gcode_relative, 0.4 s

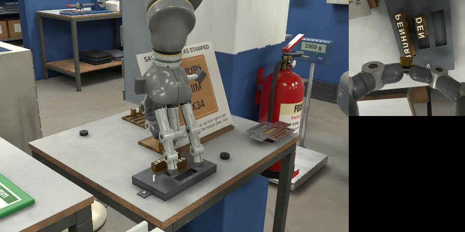R 540 -3 100, 9 -11 -99, -60 78 -14, 6, tips 0 -17 159, 30 108 169, 0 13 161, -30 108 169. Base. Camera 418 760 446, 11 -93 -35, -99 -12 1

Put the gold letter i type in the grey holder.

G91 G1 X-23.9 Y5.9 Z-16.5 A-0.8 B-0.6 C14.0 S0.0
